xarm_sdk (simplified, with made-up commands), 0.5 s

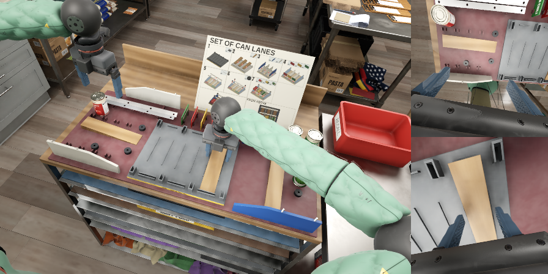R 707 -105 49, 1 1 -100, 22 -97 0, 60. L 593 253 261, 0 0 -100, 9 -100 0, 110. Camera 190 -282 756, 60 27 -75, 48 -87 7
right.set_servo_cartesian([706.9, -104.7, 49.5, -179.7, -0.4, 13.0])
right.set_gripper_position(465)
left.set_servo_cartesian([593.3, 253.0, 261.4, 180.0, 0.2, 5.0])
left.set_gripper_position(850)

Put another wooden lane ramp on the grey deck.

right.set_servo_cartesian([699.0, -190.8, 140.3, -179.9, -0.4, -2.7])
left.set_servo_cartesian([601.1, 297.1, 170.9, 180.1, 0.0, 48.6])
left.set_gripper_position(481)
